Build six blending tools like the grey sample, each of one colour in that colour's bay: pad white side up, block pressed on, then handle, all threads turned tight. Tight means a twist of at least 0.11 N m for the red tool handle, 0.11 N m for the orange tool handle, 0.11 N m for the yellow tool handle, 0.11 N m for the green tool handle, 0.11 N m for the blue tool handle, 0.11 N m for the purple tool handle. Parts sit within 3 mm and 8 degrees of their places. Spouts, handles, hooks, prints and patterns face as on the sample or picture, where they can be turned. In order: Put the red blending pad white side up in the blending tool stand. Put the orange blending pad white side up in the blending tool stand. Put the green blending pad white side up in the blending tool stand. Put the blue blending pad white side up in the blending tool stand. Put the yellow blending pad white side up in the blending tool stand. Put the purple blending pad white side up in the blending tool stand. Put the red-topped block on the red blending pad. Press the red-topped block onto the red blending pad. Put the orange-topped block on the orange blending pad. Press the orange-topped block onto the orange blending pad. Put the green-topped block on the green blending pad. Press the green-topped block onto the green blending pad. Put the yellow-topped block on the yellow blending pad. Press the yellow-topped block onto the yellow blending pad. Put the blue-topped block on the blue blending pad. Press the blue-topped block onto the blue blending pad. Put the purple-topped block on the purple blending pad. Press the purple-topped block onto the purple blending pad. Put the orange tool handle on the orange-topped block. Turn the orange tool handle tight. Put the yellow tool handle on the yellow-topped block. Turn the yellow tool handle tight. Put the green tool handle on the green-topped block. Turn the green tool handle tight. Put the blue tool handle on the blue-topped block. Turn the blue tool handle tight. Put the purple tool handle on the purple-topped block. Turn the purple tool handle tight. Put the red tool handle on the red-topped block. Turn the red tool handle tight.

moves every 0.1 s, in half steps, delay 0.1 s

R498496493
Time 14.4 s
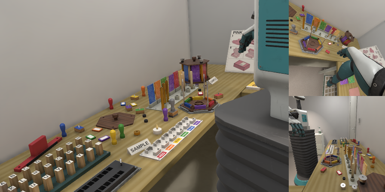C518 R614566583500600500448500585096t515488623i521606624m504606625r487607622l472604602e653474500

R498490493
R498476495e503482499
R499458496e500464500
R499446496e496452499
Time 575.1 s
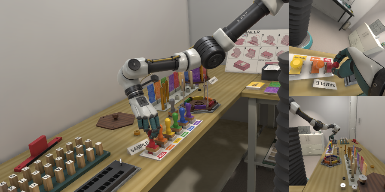C518 R493612492499600500546500411019t515529625i524563625m507563626r490540566l479539560e556551527

R506500502500578500500t501511496i499496498m499495497r500500499l500500499
R504502501500580500500t502521493i499492497m499491495r500500497l500500497
R502502501500580500500t503526490i498488496m499488494l501500497
R503502499499580502500t503524491r500500497
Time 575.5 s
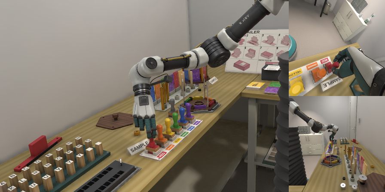C518 R493612493500600501496501400016t515531624i524562625m506562625r490540565l479539559e565554544

R503502499499582502500m499488495r500500497l501501497
R503504499500580500500
R503504499500580500500i498488496r500500497l500500498
R503506499502580501500r500500497l500500498
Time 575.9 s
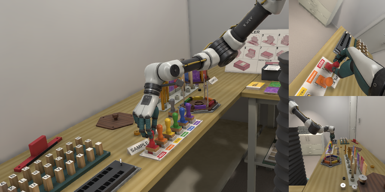C518 R493612493500600500437500422015t515532624i523562625m505562625r490540561l479540555e578559551

R503506499502582501500
R501506498502582501500
R500506500502582501500r500501498l500501498
R500506500503582499500
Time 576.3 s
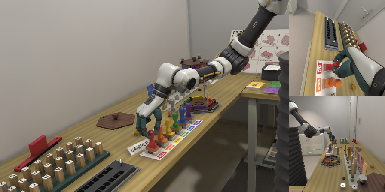C518 R493612492500600500405500469015t515532624i523562625m505562625r490540558l479540553e585569541

R502506501503582499500
R502508501503580499500r499501499l500501499
R502508501503582499500
R502506501503582499500
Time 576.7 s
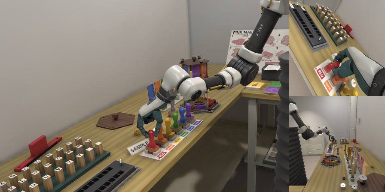C518 R493613493500600499403500526015t515532624i523562625m505561625r490541556l478541551e587574524

R502506501503582499500r500502499
R502506501503582499500
R502506501501580498500
R503506499501580496500
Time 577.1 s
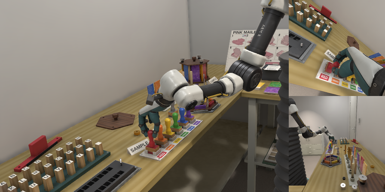C518 R493613492499600499434500575015t515531624i523561625m505561625r490543556l478542551e581572509

R504506499501580496500
R504506499503580499500
R504504499503582499500
R504504499501582496500
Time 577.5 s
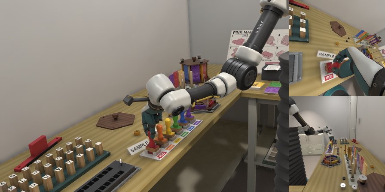C518 R493613492499600499485500599015t515531624i523561625m505561625r490543556l478542551e570564497

R502504501501582496500
R504504501501580498500
R504502499500580500500
R504502499499562497500
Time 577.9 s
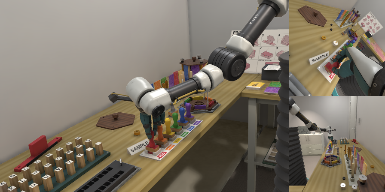C518 R493613493499600500542500591015t515531624i523561625m505561625r490543556l478542551e557549489

R506502500499532497500
hold
R506502500500502500500
hold
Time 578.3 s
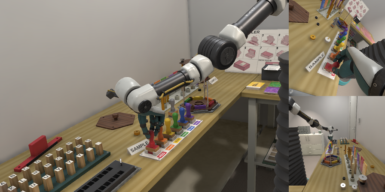C518 R493613493500600500561501579015t515532624i523561625m505561625r490543556l478542551e554543488

hold
R504498499501500498500t501512497i499494498m500494498
R504494499501498498500t499500500i500499500m500499500
R504494499500476500500t500498500i500502500m500502500
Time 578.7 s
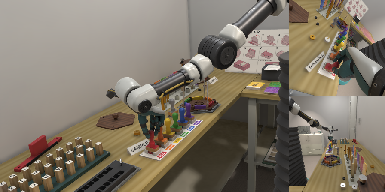C518 R493612493500600500561500579015t515531624i523562625m505562625r490543556l478542551e553543487

R504496499500450500500t500496500i500504500m500504500
R508496501500436500500t500494500i500508500m500508500r500499502l500499501
R506494500500420500500t500494500i500507500m501509500r500498506l501498505
R504496499500402500500t500497500m501505500r500499504l500499504
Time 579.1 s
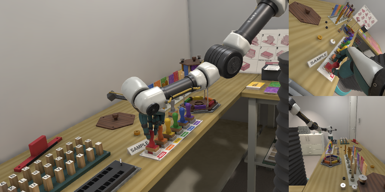C518 R493612493500600500530500596027t514525624i524568625m505568625r490542557l478541551e564558493

R503496499500390500500i500501500r500497504l501498504
R503496499500388500500r500499505l500499504
R504496499500386500500l501499504
R504496501500386500500r500501503l500501503
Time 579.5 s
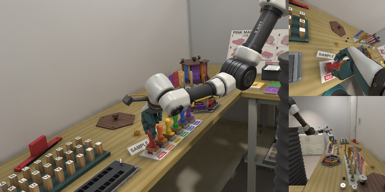C518 R493612492501600500453501588032t514524624i524570625m506571625r490540563l478539557e580571507

R502496501500386500500r500500502l501500501
R501496498499388502500r500500501l500500501
R501496498499386502500
R503496499498386499500
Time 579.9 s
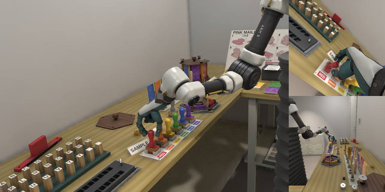C518 R493612493501600501406500535032t515524624i524570625m506571625r490540566l479539559e586574523

R503494499498390499500
R501494498498398499500
R501496498498402499500
R501496498498412499500
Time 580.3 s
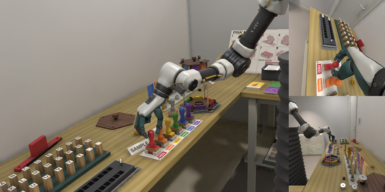C518 R494612493500600501414500450032t515524624i524570625m506571625r490540566l478539560e581563549

R498496499498416499500
R498496499499418497500
R498494499499418497500
R498494499499416497500
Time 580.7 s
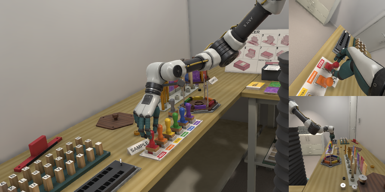C518 R494612493499600501459501409032t515524624i524570625m506571625r490540566l478539560e571555551

R498494499499412497500
R501494498498404499500
R503494497498422499500
R504494495498458499500
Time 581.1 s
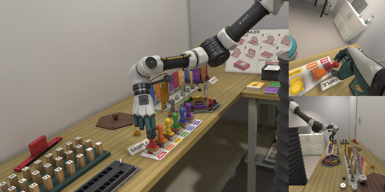C518 R493611493499600500521500402032t515524624i524570625m506571625r490540566l478539560e560553536

hold
hold
hold
hold
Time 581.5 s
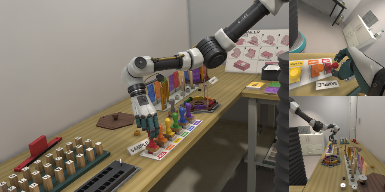C518 R493611492500600499532500405032t515524624i524570625m506571625r490540566l478539560e559552533

Rt500504500i500496500m500495500
R503496499502502501500
R503496499502504501500t500504500i500496500m500495500
R504496501500506500500t500504500i500496500m500495500
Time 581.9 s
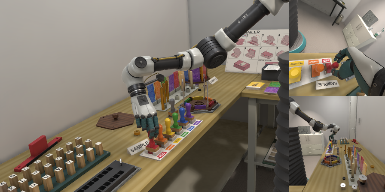C518 R493611492500600500531500405025t515527624i524567625m506567625r490540566l478539560e559553534

R502496501500510500500i500496500m500495500
R502498501500534500500t500504500i500496500m500495500
R504498501500562500500t500499500i500495500m500495500
R506500502500578500500t501502500i500499500m500499500
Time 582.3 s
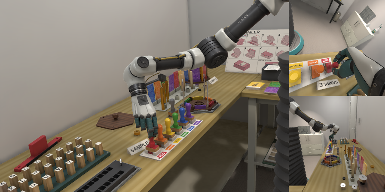C518 R493611493500600500514500401018t514529624i524563625m506562626r490540566l478539560e563554542

R504502501500582500500t502512496i499496498m500495497r500500498l501500498
R503504499500582500500t503523493i499493497m499491496r500500497
R503504499499582502500t503525490i498489496m499488494r500500497l501501497
R503502497499580502500t503523491r500500497
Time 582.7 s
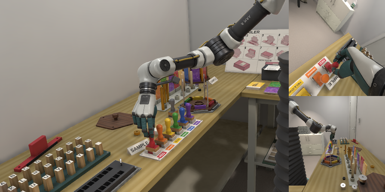C518 R493612493500600500457501410015t515532624i524562625m506561625r490540564l479539558e574556552

R503504497500580500500t503523492i498488496r500500497l501500497
R503504499500582500500m500488495r500500497l500500498
R503506499502582501500r500500497l500500498
R503506499502580501500r500501497l500500498
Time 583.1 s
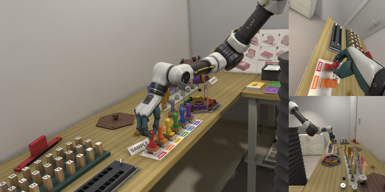C518 R493612493500600499414500448014t514532624i524562625m506561625r490540560l479539555e583565547

R501506498503580499500
R501506498503582499500r500501498l500501498
R503506499503582499500
R503506499503584499500
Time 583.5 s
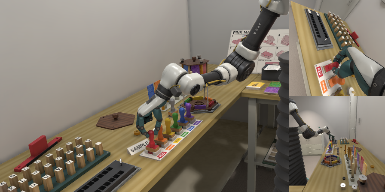C518 R493612493500600500400500503014t514532624i524561625m506561625r490541557l479540552e587572532

R503506499501584498500r499501499l500501499
R503506499501582498500
R503506499503580499500
R503506499503582499500t504523491r500502499
